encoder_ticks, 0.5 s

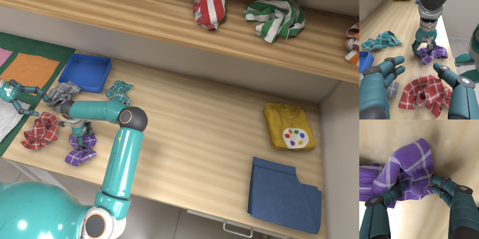R joints 141 34 -102 100 110 -67 75, 442 54 797, 0 0 -100, 97 22 0, 50, tips 0 -34 145, 12 33 147, -12 33 146. L joints 88 106 -50 109 -26 64 -160, 462 223 960, 3 -81 -58, -100 -4 0, 59, tips 0 38 145, 12 -38 147, -12 -38 147. Torso joints 320. Base. Camera 11 -440 1842, 53 9 -84, 25 -97 6
3657,2438,893,3180,3294,1285,2900,50,0,-34,145,12,33,147,-12,33,146,3044,3249,1483,3291,1756,2774,230,59,0,38,145,12,-38,147,-12,-38,147,320,0,0,2048

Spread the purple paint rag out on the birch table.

3656,2437,891,3183,3290,1289,2903,13,0,-15,142,12,15,144,-12,17,144,3045,3249,1483,3291,1756,2774,230,60,0,38,145,12,-38,147,-12,-37,147,320,0,0,2048
